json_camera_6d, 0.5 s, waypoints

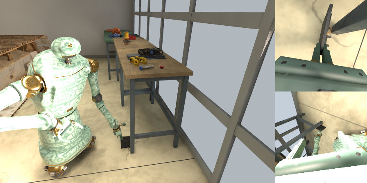R -374 253 969, 46 51 73, -67 74 -11, 100. L -156 469 1640, 34 81 47, 22 42 -88, 8. Base. Camera 1281, 2 -90 -44
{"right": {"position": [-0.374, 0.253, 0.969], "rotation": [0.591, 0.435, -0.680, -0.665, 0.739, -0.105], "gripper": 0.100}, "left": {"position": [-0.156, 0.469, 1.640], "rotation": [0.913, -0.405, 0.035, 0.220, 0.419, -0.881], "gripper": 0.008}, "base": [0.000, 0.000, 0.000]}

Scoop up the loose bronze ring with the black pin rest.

{"right": {"position": [-0.375, 0.252, 0.969], "rotation": [0.592, 0.423, -0.686, -0.655, 0.748, -0.105], "gripper": 0.100}, "left": {"position": [-0.154, 0.471, 1.636], "rotation": [0.912, -0.409, 0.033, 0.220, 0.419, -0.881], "gripper": 0.000}, "base": [0.000, 0.000, 0.000]}
